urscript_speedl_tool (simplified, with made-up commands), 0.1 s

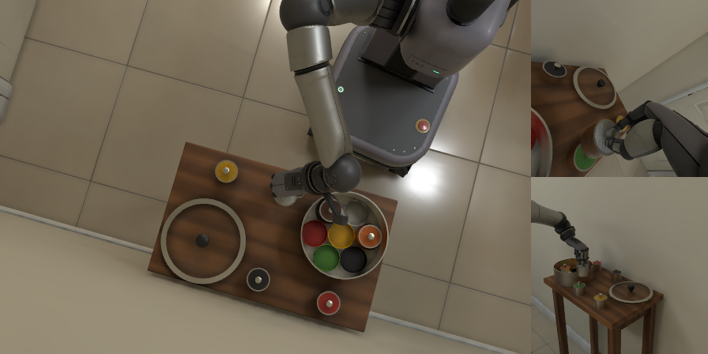R 45 1246 106, 0 100 0, -100 0 -6, 2, tips 13 29 104, 13 50 105, 5 37 56, -8 34 50. Base. Camera 1388, 0 99 11, 100 0 0

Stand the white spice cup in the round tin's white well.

speedl(in_tool([0.048, -0.226, -0.031, -0.03, 0.00, 0.30]), a=5)
rq_move(254)
set_thumb([0.000, 0.000, 0.000])
set_index([0.000, 0.000, 0.000])
set_middle([0.000, 0.000, 0.000])
set_ring([0.000, 0.000, 0.000])
set_base([0.000, 0.000, 0.00])
